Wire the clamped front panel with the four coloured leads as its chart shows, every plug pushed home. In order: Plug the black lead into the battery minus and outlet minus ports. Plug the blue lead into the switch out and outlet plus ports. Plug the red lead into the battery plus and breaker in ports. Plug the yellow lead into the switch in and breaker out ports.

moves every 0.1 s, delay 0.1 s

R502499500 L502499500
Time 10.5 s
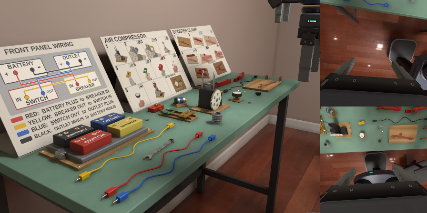C518 R612515559500600500556500583110e686460586 L577536419500600500556500583110e644457452

R502500503500499500500 L501500504500501500500
R502502506500498500460 L501501509499502500460
R503505513500496500460 L501503520498505500460
R505507520500493500460 L502505531496508500460
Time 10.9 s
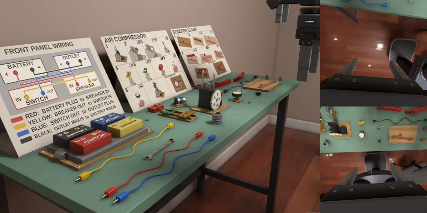C518 R613515561500600500554500584089e686460587 L577537421500600499557500582089e645457452

R506510526500490499460 L502508542495510499460
R506513530500488499460 L501509549495512499460
R506514533500487498472 L500511554495513499472
R507514535501487499500 L501511555495514499500
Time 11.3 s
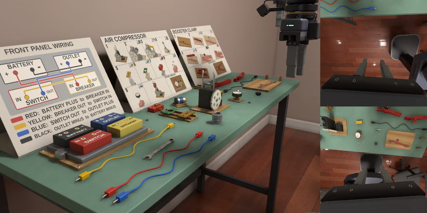C518 R614520572502600500541499591031e689460590 L577541439501600492569505572031e650457451

R507514534501487499500 L501511554495513499500
R507514534500487499500 L501511555494513499500
R506513533500487498500 L500511553494513499500
R506513533501487499500 L500511554495514499500
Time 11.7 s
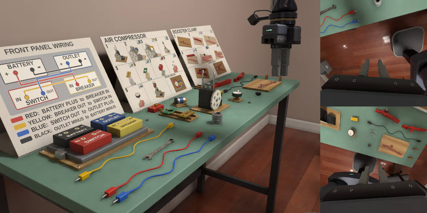C518 R617526586504600501523498597025e692461595 L577546462500599483582510557025e647457450

R506513533501487499500 L501511553495514499500
R507513534501487499500 L501511554495514499500
R507514534500487498500 L501511555495513499500
R506514533500488499500 L500511554495513499500
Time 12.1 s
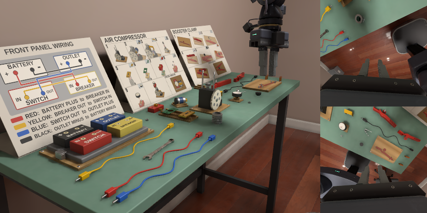C518 R619532600505600502504497600025e694463598 L577551484497597476592512538025e635458455

R506514533501488499500 L500511555495514499500
R507514533501487499500 L500511554495514499500
R506514533500487499500 L501511553495513499500
R506514534500487499500 L501512555495514500500
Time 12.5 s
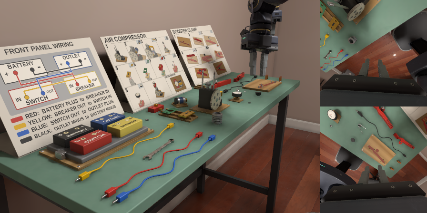C518 R622538614507600504485497599025e694464602 L577556507494595469597513519025e621460467

R506513533501487499500 L500511554495514500500
R506513533501487499500 L500511554495513499500
R506514533501487498500 L500511553495513499500
R506514534501487498500 L500512554495514499500
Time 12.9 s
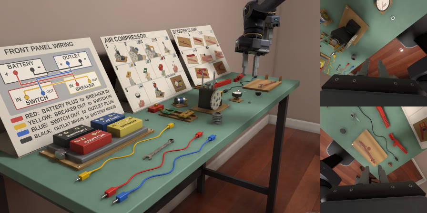C518 R624544628508600505467498594025e694467607 L577560530488592463599512499025e609465486

R506513533500487499500 L500511554495514499500
R506514533500487499500 L500511554494514499500
R507514533501487499500e498513516 L500511554494514500500
R506514533501487499500 L500512554495514500500
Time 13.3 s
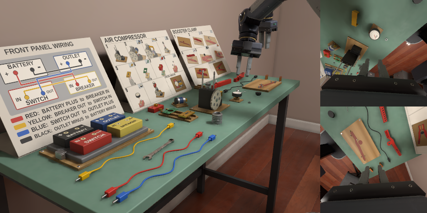C518 R626551643509599507450498586025e693471612 L577565553482589458597510478025e604475507

R506513533501487499500 L500512554495514499500
R505513533501487499500 L500511554495514499500
R506514533501487499500 L500511554495514499500
R506513532500487499500 L499511553495513500500
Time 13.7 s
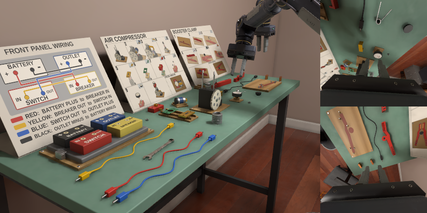C518 R629557657509599509434499575025e692477618 L577570576474586455591506458025e606489528

R505512530500488498500 L499511550495513500500
R504511527501489499500 L499510544495512500500
R504508519501492499500 L499506532497509500500
R503505513501494500500 L500504521498506500500
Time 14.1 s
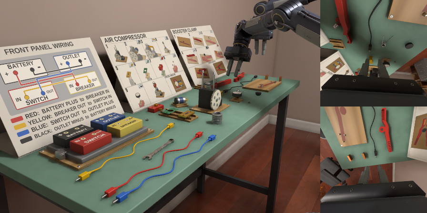C518 R631562670509599511422500563025e691483623 L577575596467582454582501443025e614508546

R501502506 L499501510
hold
L500499499
hold
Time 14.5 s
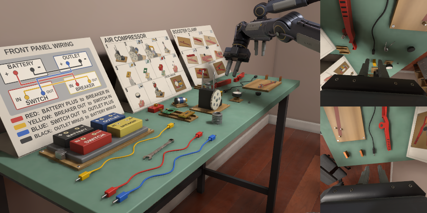C518 R631563672509599512420500560025e690484625 L577576601466582454580500440025e619519552

hold
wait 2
R501498497 L501499496
R501497497
hold
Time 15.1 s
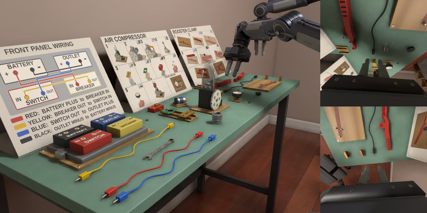C518 R631563672509599512420500560025e691484625 L577576601466582454580500440025e619518552

L501499498
hold
L500500497
L498504495
L495508492500500500496
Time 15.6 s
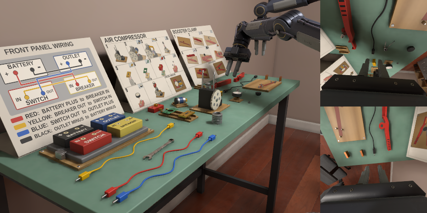C518 R631563672509599512420500560025e691484624 L577576600466582454580500440025e618517552

L492515488
L490521486500499500500
L491523487
L493522489
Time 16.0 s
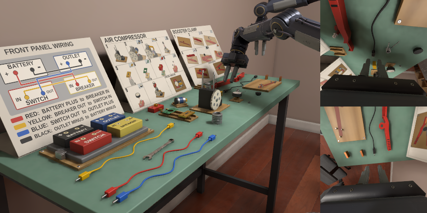C518 R631563672509599512420500560025e691484624 L573583596466582454581500441021e614516550

L497515493
L499509496
hold
hold
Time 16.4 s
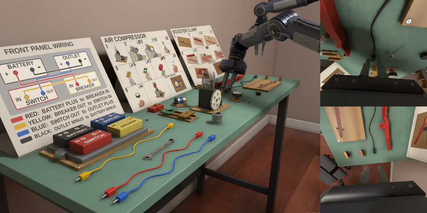C518 R631563672509599512420500560025e691484624 L572589594466582454581500441021e612517549

hold
L501500498
L501502498
L500504499
L500505499
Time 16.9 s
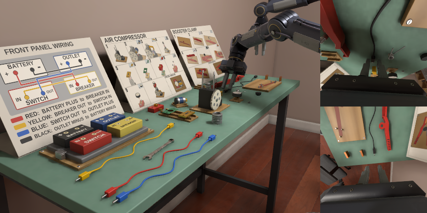C518 R631563672509599512420500560025e691484624 L572590594466582454581500441021e612517549

L500505498
L500504498
L500504498
L501504499
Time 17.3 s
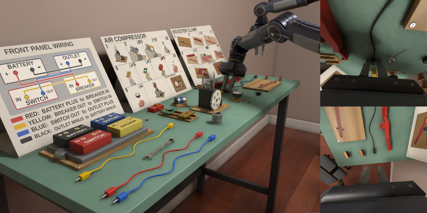C518 R631563672509599512420500560025e691484624 L572592594466582454581500441021e612519549

L500499499
hold
hold
L501499498
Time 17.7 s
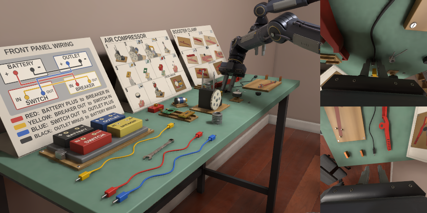C518 R631563672509599512420500560025e691484624 L572592594466582454581500441021e612519549

hold
hold
L500499499501501500500
L500498499501503500479
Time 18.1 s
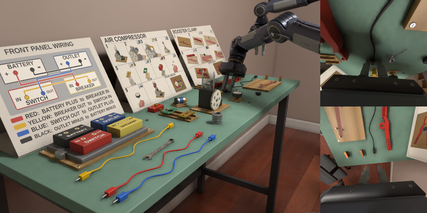C518 R631563672509599512420500560025e691484624 L572592594466582454581500441021e612519549

hold
L501498499
hold
hold
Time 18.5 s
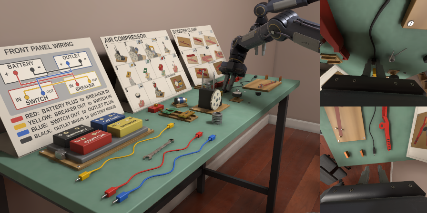C518 R631563672509599512420500560025e691484624 L572591594465582455579500439012e612517548

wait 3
R500499499501500500500 L501497499502500499500
R501499499502500499500 L502495500504500497500
R500499498503500498500 L503491502507500495500
R499501497505499496500 L504488503509500493500
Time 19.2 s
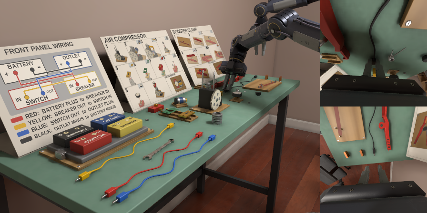C518 R631563672509599512420500560025e691484624 L572591594466583456579501439011e611515547

R498504496508499495500 L505486504512500491500
R497507495510498493500 L505486505514500489500
R495509493512498492500 L505487505515500488500
R493512491513498491500 L505488505515500488500
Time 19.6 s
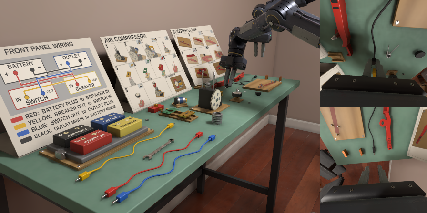C518 R630565671516596523419499559025e687483622 L574586597477593471579501439011e606507541

R492512490514499490500 L505489505515500488500
R492513489514499490500 L506489506516500488500
R493512490514498491500 L505489505516500488500
R493512490514498491500 L505488505515500488500
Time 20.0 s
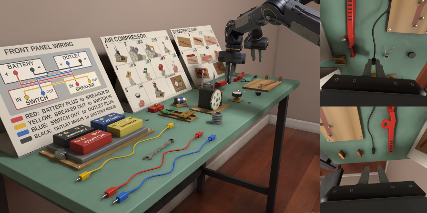C518 R627570668528587541418500557025e677484619 L576581599494599492579500439011e598501531

R493510491513498492500 L505489504513500490500
R494508492511498493500 L505491504511500492500
R496505494507499495500 L503492502508500494500
R498503496504500497500 L502495501505500496500
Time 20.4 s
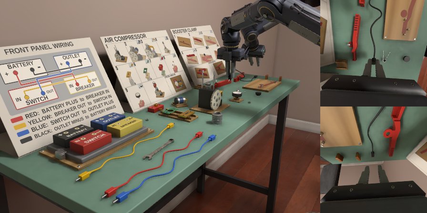C518 R624575665536576555416499555025e666487615 L578577601507599509579500439011e592498521

R500502498 L501497500503500498500
hold
hold
hold
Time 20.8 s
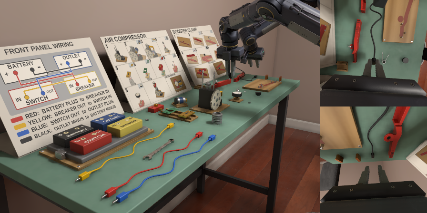C518 R623576663538571559416500555025e664489614 L578576602512598516579500439011e591498519

L501500499
hold
L501500500
L501500500
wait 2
R502502501
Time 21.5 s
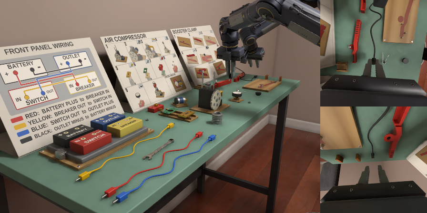C518 R623576664538571559416500555025e664489614 L578576603512598516579500439011e591499519

R504506503501501500500
R506512507501502499500
R507517509500503499500
R508522510500503500500
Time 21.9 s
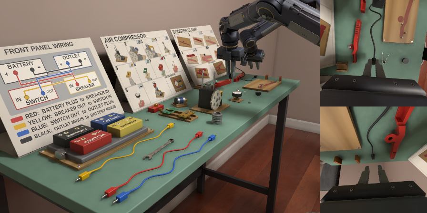C518 R625580666540570559417500556025e663491614 L578576602512598516579500439011e591499519

R508523510
R506520507500501500500
R504514504500501500500
R502509501
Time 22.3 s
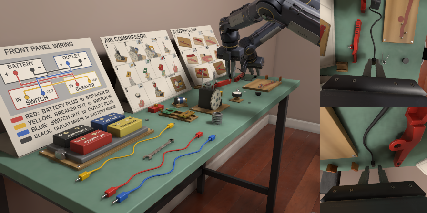C518 R627588669542571557419500558025e661496617 L578576603512598516579500439011e591499519

R501505500
hold
hold
R501499499500500500475
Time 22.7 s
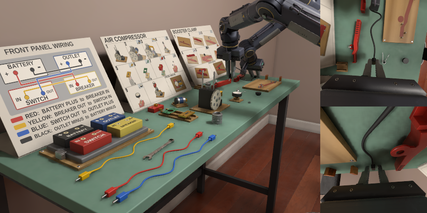C518 R628591670542571557419500559025e660498618 L578576603512598516579500439011e591499519

hold
hold
hold
hold
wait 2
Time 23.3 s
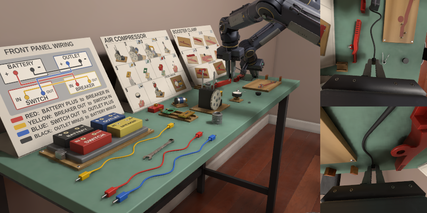C518 R628591670542571557419500559011e660498618 L578576603512598516579500439011e591499519

hold
R500495498
R498491496e503498501 L500498499
R493483491499500502500 L497496497500499500500
R489478487496501504500 L494494494500498500500
R481471480493502506500 L487493491500497500500
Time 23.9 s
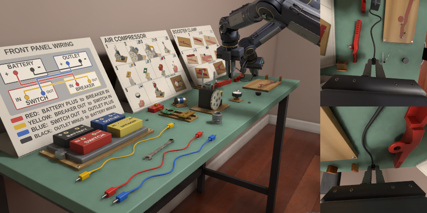C518 R627588668541571557419500559011e661496618 L578576602512598516579500439011e591498519

R474467474490503509500 L481493488501496500500
R468467469488504511500 L476493485501494499500
R466471468486504512500 L474493483501494500500
R462475468485504513500 L472493482500493500500
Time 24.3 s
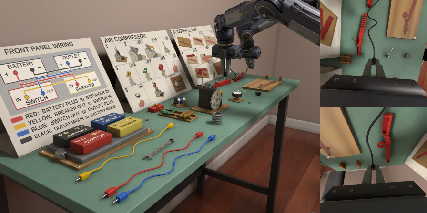C518 R616576659534582545422498562011e664490615 L571573598512598517583500444011e589498516

R460481469485504514500 L473493483500493500500
R459489471485504514500 L473492483500494500500
R457493471485504514500 L472492483500494500500
R459496472486504513500 L473493483500494500500
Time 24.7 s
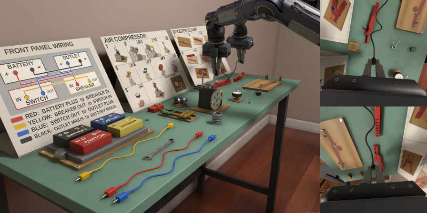C518 R599568646518595525426497567011e663491614 L559570591510598519588500452011e586497511

R459496471486504513500 L473493483501493500500
R459496470485504514500e487519503 L472492482501493500500
R461496471485504514500 L473492483500494500500
R465497474487504512500 L476494485500494500500
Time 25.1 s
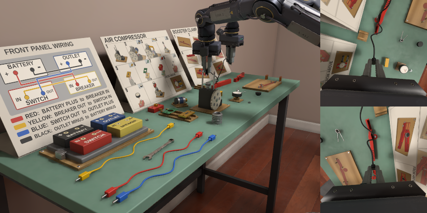C518 R582566635501600504430498572011e657497615 L547568585509598520592500460011e584498507

R471497477489503510500 L481495488500495500500
R479497483492502508500 L486495491
R487498489495502506500 L492497493500498500500
R495499495 L497499497
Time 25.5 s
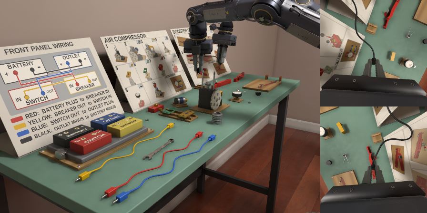C518 R569565625486598488434500575011e654502615 L538565580508598521594500466011e583500506

R500499497499500501500
L501499500
hold
R501499500
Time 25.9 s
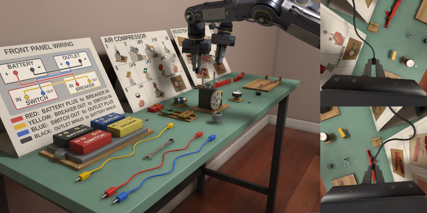C518 R567565624483598486434500576011e654502615 L537565579507598521595500468011e582501506

hold
hold
L502498499
hold
hold
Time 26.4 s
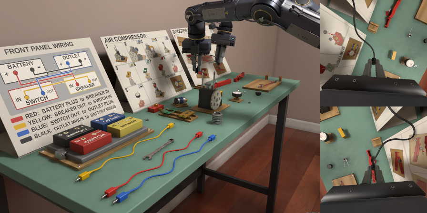C518 R567565624483598486434500576011e654502615 L537565579507598521595500468011e583501506

L501499500
hold
B500501500
B500506500
B500513500
B501520499
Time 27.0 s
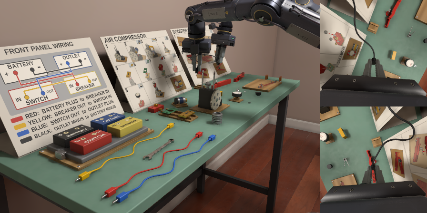C518 R567565624483598486434500576011e653502614 L536565579507598521595500468011e582501506

B501526499
B501532499
B501539498
R501499498 B502545498
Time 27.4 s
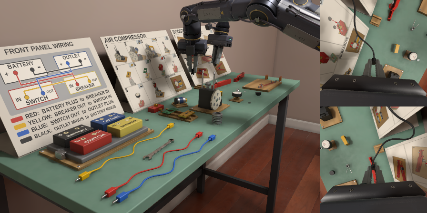C518 R561565616483598486435500576011e647502606 L531565571507598521595500467011e576501497

B502550498
B502555498
B502560498
B502565498
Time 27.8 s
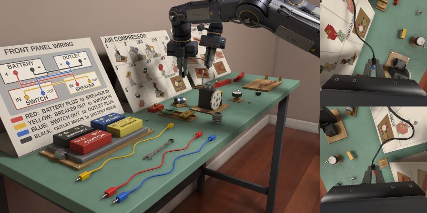C518 R550565600483598486435500576011e636502590 L519565555508598521594500467011e564501482

B502567498
B503571497
B503573497
B503574497
